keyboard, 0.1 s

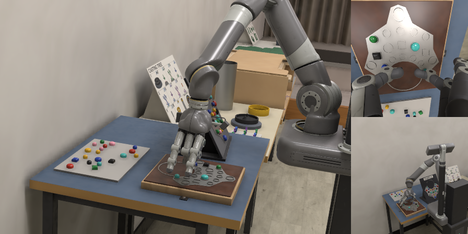R 96 618 1561, -4 100 -9, -36 -10 -93, 24, tips 0 -26 157, 30 113 167, 0 21 159, -30 108 170. Camera 1525, 2 29 96, 100 -8 0

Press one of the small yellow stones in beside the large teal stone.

> a16 r2 w15 z2 index 0 2 -1 middle 0 1 1 ring 0 4 -3
